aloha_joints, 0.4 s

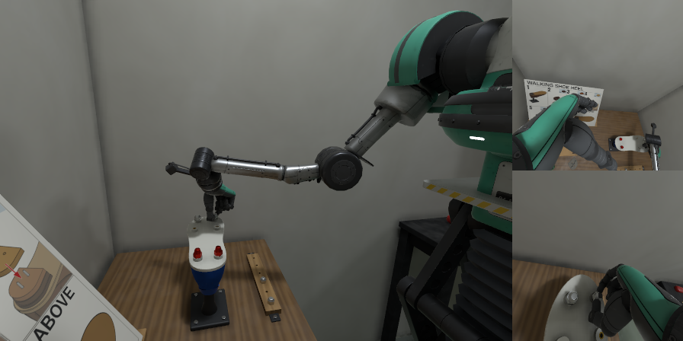R joints 31 8 11 64 -35 -104 100, 469 -439 169, 1 0 -100, -49 -87 -1, 5, tips 17 32 106, 18 60 108, 7 44 64, -10 41 57, -22 41 52. L joints 71 18 -25 100 57 -106 85, 497 31 646, -4 -73 -68, -93 -23 29, 96, tips 15 12 123, 21 -106 124, 4 -106 125, -13 -107 122, -28 -104 102. Torso joints 427. Base. Camera 514 262 494, -23 -94 -24, -97 23 2
[1.235, 0.312, -0.437, 1.738, 0.990, -1.843, 1.491, 1.00, 0.015, 0.012, 0.123, 0.021, -0.106, 0.124, 0.004, -0.106, 0.125, -0.013, -0.107, 0.122, -0.028, -0.104, 0.102, 0.547, 0.140, 0.186, 1.110, -0.609, -1.814, 1.748, 0.05, 0.017, 0.032, 0.106, 0.018, 0.060, 0.108, 0.007, 0.044, 0.064, -0.010, 0.041, 0.057, -0.022, 0.041, 0.052, 0.427, 0.000, 0.000, 0.000]

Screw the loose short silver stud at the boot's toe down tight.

[1.235, 0.312, -0.436, 1.737, 0.991, -1.843, 1.490, 1.00, 0.015, 0.012, 0.123, 0.021, -0.106, 0.124, 0.004, -0.106, 0.125, -0.013, -0.107, 0.122, -0.028, -0.104, 0.102, 0.779, 0.137, 0.304, 0.749, -0.656, -1.895, 2.128, 0.02, 0.018, 0.033, 0.106, 0.018, 0.060, 0.108, 0.007, 0.043, 0.064, -0.010, 0.041, 0.057, -0.022, 0.041, 0.052, 0.427, 0.000, 0.000, 0.000]
